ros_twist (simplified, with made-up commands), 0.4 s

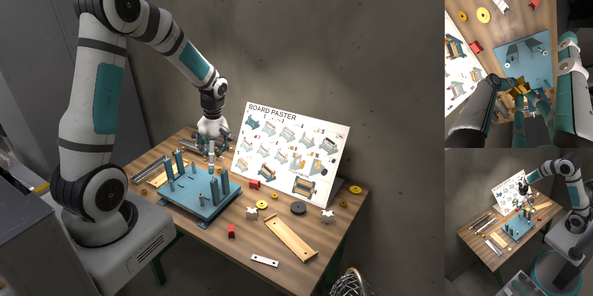R 515 78 224, -3 12 -99, -31 94 12, 19, tips 0 -19 147, 99 -32 140, 10 14 146, -9 14 147, -96 -31 142. Base. Camera -137 -545 841, 62 55 -56, 61 -78 -9

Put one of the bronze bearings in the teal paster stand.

twist: {linear: {x: -0.069, y: -0.098, z: -0.057}, angular: {x: 0.04, y: 0.03, z: -0.71}}
gripper: {position: 0.004}
thumb: {thumb_x: 0.000, thumb_y: 0.000, thumb_z: 0.000}
index: {index_x: 0.000, index_y: 0.000, index_z: 0.000}
middle: {middle_x: 0.000, middle_y: 0.000, middle_z: 0.000}
ring: {ring_x: -0.003, ring_y: -0.003, ring_z: 0.003}
little: {little_x: 0.014, little_y: 0.003, little_z: 0.008}
cmd_vel: {linear: {x: 0.000, y: 0.000}, angular: {z: 0.000}}
